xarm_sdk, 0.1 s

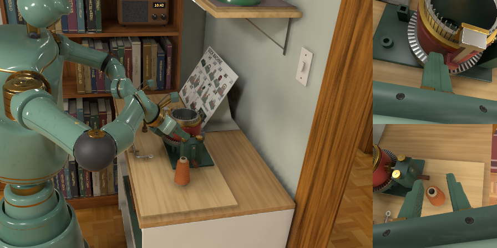R 531 -176 239, 71 29 -65, 37 -93 -1, 35. L 511 120 136, 74 3 -67, 5 -100 0, 0. Base. Camera 282 -1269 882, 20 85 -48, 98 -20 6
right.set_servo_cartesian([531.0, -175.9, 239.2, -179.3, -49.8, 21.3])
right.set_gripper_position(274)
left.set_servo_cartesian([511.3, 120.4, 136.0, 179.8, -47.9, 2.8])
left.set_gripper_position(0)
base.move(0.0, 0.0, 0.0)

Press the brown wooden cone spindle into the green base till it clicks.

right.set_servo_cartesian([530.5, -175.4, 239.7, -179.4, -49.8, 21.3])
left.set_servo_cartesian([488.7, 138.9, 141.4, 179.2, -47.5, 5.6])
base.move(-0.2, 0.0, 0.0)
